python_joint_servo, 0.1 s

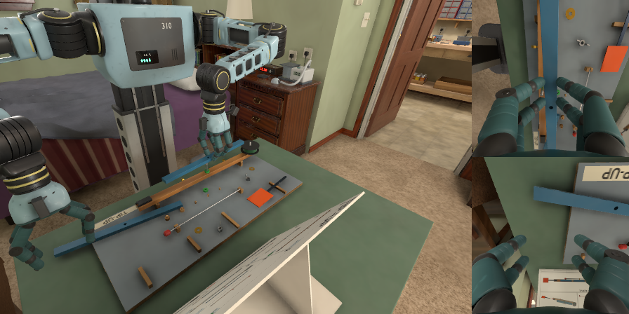R joints 75 86 -95 109 75 -58 -63, 446 -417 867, 26 0 -97, 0 100 0, 69, tips 19 -43 128, 19 42 128, -19 42 128, -19 -43 128. L joints 88 18 -101 101 -95 79 86, 402 -1 897, 0 1 -100, 100 3 0, 15, tips 18 16 131, 19 -15 131, -19 -15 131, -19 17 132. Torso joints 709. Base. Camera 883 -379 1274, -60 58 -54, 68 73 3
right.servo_j([1.311, 1.509, -1.663, 1.908, 1.306, -1.005, -1.094])
right.gripper.move(0.069)
right.move_thumb(0.019, -0.043, 0.128)
right.move_index(0.019, 0.042, 0.128)
right.move_middle(-0.019, 0.042, 0.128)
right.move_ring(-0.019, -0.043, 0.128)
left.servo_j([1.528, 0.306, -1.765, 1.757, -1.653, 1.381, 1.494])
left.gripper.move(0.015)
left.move_thumb(0.018, 0.016, 0.131)
left.move_index(0.019, -0.015, 0.131)
left.move_middle(-0.019, -0.015, 0.131)
left.move_ring(-0.019, 0.017, 0.132)
torso.move(0.709)
base.move(0.000, 0.000, 0.000)

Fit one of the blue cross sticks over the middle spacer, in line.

right.move_index(0.019, 0.042, 0.129)
right.move_middle(-0.019, 0.042, 0.129)
right.move_ring(-0.019, -0.043, 0.129)
left.servo_j([1.528, 0.320, -1.771, 1.793, -1.662, 1.377, 1.516])
left.gripper.move(0.000)
left.move_thumb(0.018, 0.007, 0.128)
left.move_index(0.019, -0.002, 0.126)
left.move_middle(-0.019, -0.001, 0.126)
left.move_ring(-0.019, 0.004, 0.127)
